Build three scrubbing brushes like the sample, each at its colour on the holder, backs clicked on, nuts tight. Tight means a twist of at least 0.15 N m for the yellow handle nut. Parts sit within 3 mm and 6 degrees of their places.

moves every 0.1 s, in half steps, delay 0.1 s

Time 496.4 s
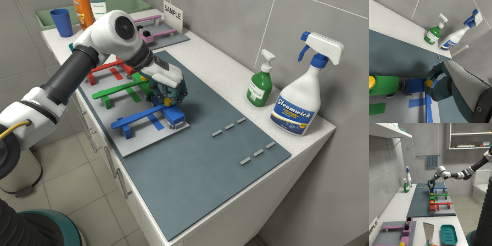C546 R495601371501600500599499511015t516532623i524561624m507562624r490540559l479540554e424574304

R497504501499548502500
R498504499500554500500i497485494r500501498l500501498
R496502498500556500500t507532486i497487495m498483493
R495502496499554502500t509531487i498489496m498483493r500501499
R495502496499554502500t511529488r500502499
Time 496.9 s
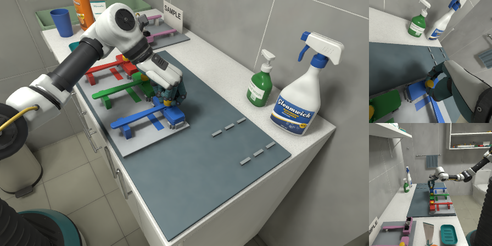C546 R495601372501600500596499472014t509532623i524558624m507564624r490541556l478541551e421574318

R497502496499550502500t512528488i498490496m500484493
R495502496497534501500t513526489i497492497
Rt514525490m500485493
Rt515524491i497493498
Rt516524491
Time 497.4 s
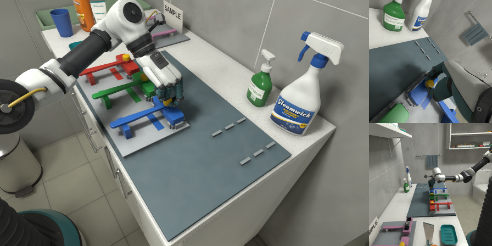C546 R495601372501600499582499443013t508533623i524557624m507564625r490543556l478541551e419571328

hold
Rt516524491i497492497
hold
Rt516523491m498485494
hold
R495502496499508502500t516525490
R495502496499520502500t516526489i497491496m499484493
R495502496500530500500t516527488i497490496m500484493
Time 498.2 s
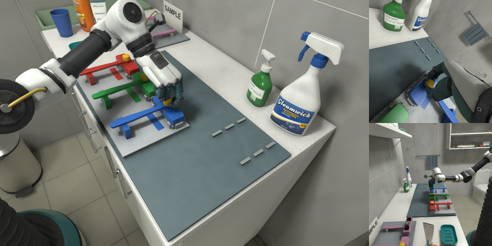C546 R495601372501600499582499443014t511532623i524558624m505564625r490543556l478541551e419571329

R494502495500534500500t507526489i497489496m500480492
R489500495501526503500t493517492i498489496m501484493
R487498500501514503500t492511495m500488495
R486498502t491508497i499490496m500489496
Rt490502500i500493498m499492498
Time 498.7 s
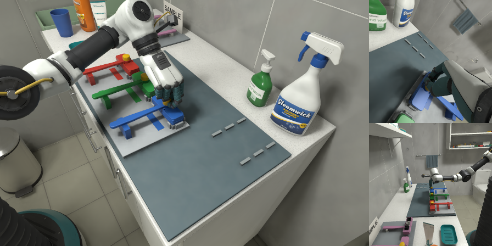C546 R497601371501600500568499427000t528551617i522554623m507557623r490543556l478541551e420567334

Rt490497502i501495499m499494499
Rt489493504i501497500m499496499
Rt489491504i500499500m499498499
Rt488489505i500499500m500499500
Rt488487505i500499500m500499500r500500501l501500501
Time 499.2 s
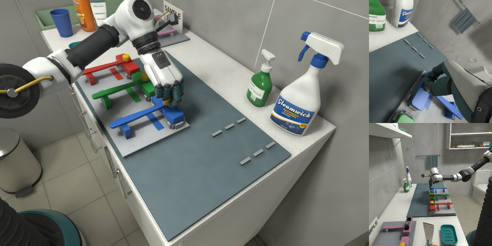C546 R497601371501600500567499426000t527550618i523557625m506558624r490543556l478541551e420566335

Rt490486506i500499500m500499500r500499502
Rt490483506i500502500m500502500r500498502l500500503
Rt489477506i500508500m500508500r500498506l501499503
Rt488473506i500512500m500511500r500499505l501498506
Rt488471506m500510500r500499504l500499503
Rt486470505i500506500r500500502
Rt483467505r500500502l500500502
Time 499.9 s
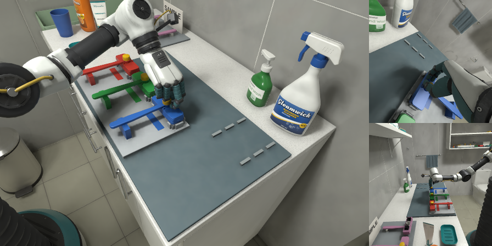C546 R497601371501600500567499426009t527544619i523568626m506569625r490541562l479540557e420566335

Rt481464504
Rt479462503r500500502
Rt476460502r500500502l500500501
Rt475458502
Rt474461500l500499501
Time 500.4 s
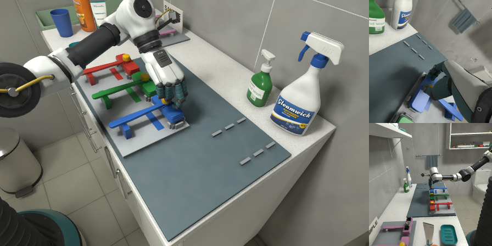C546 R498599371502600500567499425021t523535621i523570626m506571625r490541565l479540559e421566335

Rt504506501
Rt513521502
Rt514522502
Rt507513500
R498494499500498500500
